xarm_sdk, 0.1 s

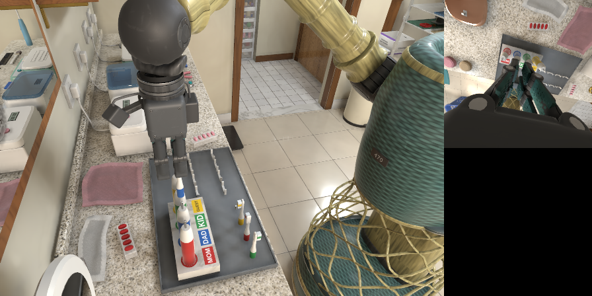R 782 70 1072, 1 -1 -100, -10 -100 1, 10. Camera 826 460 1428, -25 -73 -63, -95 32 1
arm.set_servo_cartesian([781.9, 69.6, 1072.5, 179.6, -0.4, -5.5])
arm.set_gripper_position(75)

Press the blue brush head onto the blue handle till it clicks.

arm.set_servo_cartesian([782.6, 69.9, 1069.2, 179.6, -0.5, -5.6])
arm.set_gripper_position(2)
